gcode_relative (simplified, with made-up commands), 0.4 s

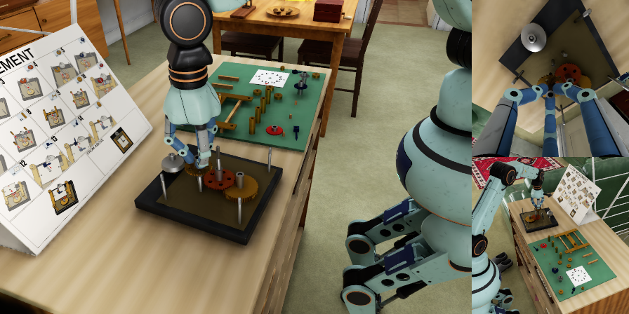R 467 329 112, -1 1 -100, -98 -22 1, 10, tips 0 -12 146, 11 7 146, -12 7 146. Base. Camera 240 786 500, 25 -75 -61, -95 -31 -1

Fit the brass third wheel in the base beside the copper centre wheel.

G91 G1 X-0.2 Y0.1 Z-15.4 A0.2 B0.3 C0.3 S0.0
